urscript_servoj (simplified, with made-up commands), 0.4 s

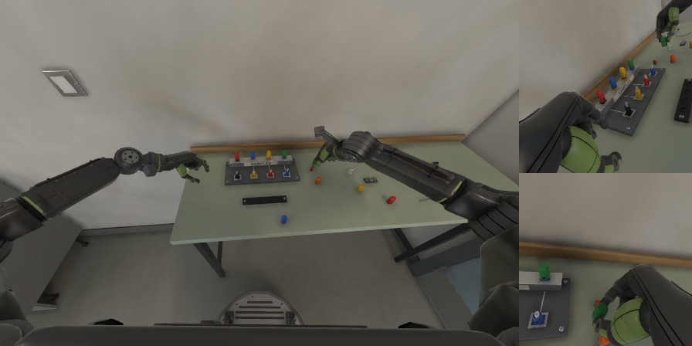R joints 65 51 -72 102 43 -64 84, 575 -214 112, 13 31 -94, 93 -37 1, 6, tips 15 33 124, 15 63 126, 6 45 64, -10 42 58, -22 42 52. L joints 57 62 -71 91 121 -35 -32, 520 219 94, 0 -45 -89, -77 57 -29, 22, tips 15 -21 124, 15 -73 125, 6 -44 74, -10 -40 66, -21 -39 60. Torso joints 473. Base. Camera 102 1 579, 66 1 -75, 1 -100 0
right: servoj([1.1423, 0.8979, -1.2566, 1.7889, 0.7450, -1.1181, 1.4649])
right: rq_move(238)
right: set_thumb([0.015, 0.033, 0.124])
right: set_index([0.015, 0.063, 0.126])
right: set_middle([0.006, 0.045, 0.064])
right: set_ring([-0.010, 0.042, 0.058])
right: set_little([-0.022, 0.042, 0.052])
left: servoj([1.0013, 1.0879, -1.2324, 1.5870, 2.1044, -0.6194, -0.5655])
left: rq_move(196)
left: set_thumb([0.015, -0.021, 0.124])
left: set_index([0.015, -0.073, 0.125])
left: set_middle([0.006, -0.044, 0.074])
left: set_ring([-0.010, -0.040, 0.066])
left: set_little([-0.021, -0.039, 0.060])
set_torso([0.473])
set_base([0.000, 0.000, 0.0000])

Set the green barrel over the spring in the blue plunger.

right: servoj([1.1627, 0.6895, -1.2990, 1.6776, 0.7255, -1.0865, 1.4071])
right: rq_move(255)
right: set_thumb([0.015, 0.040, 0.122])
right: set_index([0.016, 0.056, 0.123])
right: set_ring([-0.011, 0.042, 0.058])
right: set_little([-0.021, 0.042, 0.052])
left: servoj([0.9981, 1.0876, -1.2319, 1.5867, 2.1058, -0.6173, -0.5689])
left: set_ring([-0.010, -0.041, 0.065])
set_torso([0.474])
set_base([0.000, 0.000, 0.0001])
